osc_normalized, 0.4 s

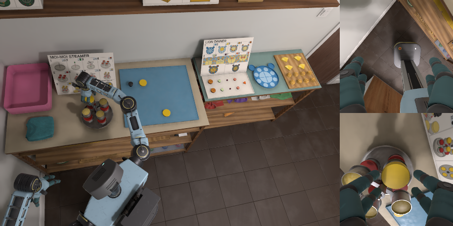R 589 -380 178, 0 0 -100, 32 -95 0, 58, tips 19 -37 131, 19 38 131, -19 37 131, -19 -37 131. L 328 179 348, 0 0 -100, 0 -100 0, 112, tips 19 66 131, 19 -66 131, -19 -66 131, -19 66 131. Base. Camera -115 73 1607, 14 -43 -89, -82 -55 14

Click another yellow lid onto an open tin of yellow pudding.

[-0.516, -0.336, 0.048, 0.000, -0.005, -0.029, -0.04, 0.000, 0.000, 0.000, 0.000, 0.000, 0.000, 0.000, 0.000, 0.000, 0.000, 0.000, 0.000, -0.003, 0.000, 0.001, 0.000, 0.000, 0.000, -1.00, 0.000, 0.000, 0.000, 0.000, 0.000, 0.000, 0.000, 0.000, 0.000, 0.000, 0.000, 0.000, 0.000, 0.000, 0.000]
